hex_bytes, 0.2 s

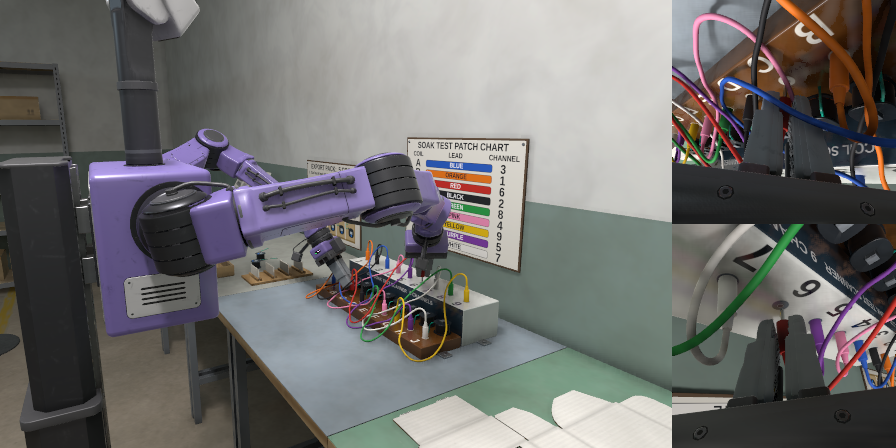R 211 339 1102, 6 81 58, -100 0 10, 10. L 26 397 1192, 53 81 -25, 43 0 90, 10. Base. Camera 462, 0 20 98, 100 1 0

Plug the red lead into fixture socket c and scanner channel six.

8307FE849800800800FEE82B803845800800800FFE800800800
